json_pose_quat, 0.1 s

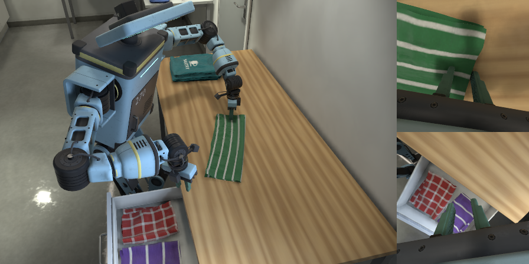R 393 -337 981, 7 12 -99, 98 -17 5, 31. L 407 381 793, 1 -4 -100, -22 97 -4, 32. Base. Camera 689 -1073 1893, -24 73 -64, 95 31 0
{"right": {"position": [0.393, -0.337, 0.981], "rotation": [0.023, -0.764, -0.642, -0.065], "gripper": 0.031}, "left": {"position": [0.407, 0.381, 0.793], "rotation": [0.004, -0.113, 0.993, -0.019], "gripper": 0.032}, "base": [0.000, 0.000, 0.000]}

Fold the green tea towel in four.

{"left": {"position": [0.407, 0.379, 0.790], "rotation": [0.003, -0.113, 0.994, -0.015], "gripper": 0.026}, "base": [0.000, 0.000, 0.001]}
